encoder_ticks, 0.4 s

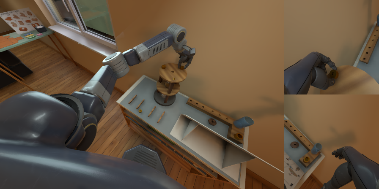R joints 86 57 -37 83 61 -96 -30, 392 -572 301, 0 0 -100, 100 0 0, 96, tips 15 -12 123, 21 106 124, 4 106 125, -13 107 122, -28 104 102. L joints 8 84 -66 51 72 -67 -4, 662 -16 323, 0 0 -100, -74 68 0, 7, tips 5 -31 124, 26 -61 126, 6 -45 69, -10 -42 62, -22 -41 56. Torso joints 653. Base. Head 23 55. Camera 100 26 723, 53 23 -82, 39 -92 0
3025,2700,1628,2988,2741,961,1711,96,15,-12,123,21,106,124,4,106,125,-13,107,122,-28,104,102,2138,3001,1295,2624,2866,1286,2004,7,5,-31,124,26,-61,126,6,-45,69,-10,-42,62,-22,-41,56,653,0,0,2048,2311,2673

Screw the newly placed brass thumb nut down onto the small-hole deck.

3025,2700,1628,2988,2741,961,1711,96,15,-12,123,21,106,124,4,106,125,-13,107,122,-28,104,102,2138,3001,1295,2623,2866,1286,2003,5,-2,-32,124,32,-61,126,6,-45,69,-10,-42,62,-22,-41,56,653,0,0,2048,2310,2673
